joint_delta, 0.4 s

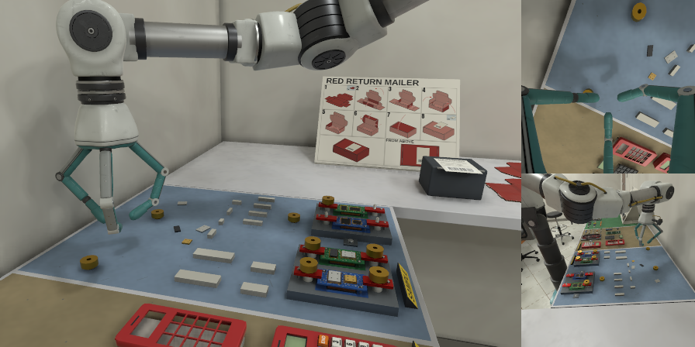R joints 60 23 -62 63 -121 91 33, 622 -106 43, -1 0 -100, -100 1 1, 35, tips 0 -23 167, 21 12 167, -20 12 168. Torso joints 493. Base. Camera 308 315 298, 21 -93 -30, -97 -22 2

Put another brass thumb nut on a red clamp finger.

R518419480349489436314499t500500500i500500500m500501500 B500500500
